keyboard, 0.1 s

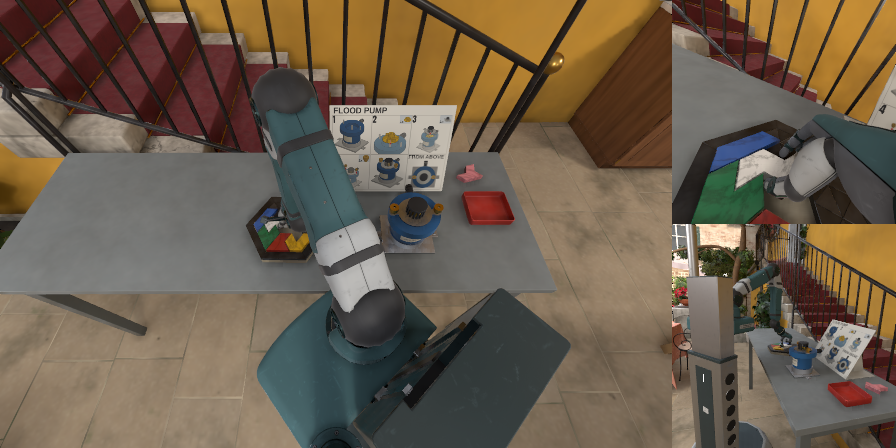R -186 810 537, -40 92 1, 2 -1 100, 22, tips 15 22 124, 15 73 126, 6 45 63. Base. Head -41 57. Camera 853, 0 84 54, 100 0 0

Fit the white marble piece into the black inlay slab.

> r7
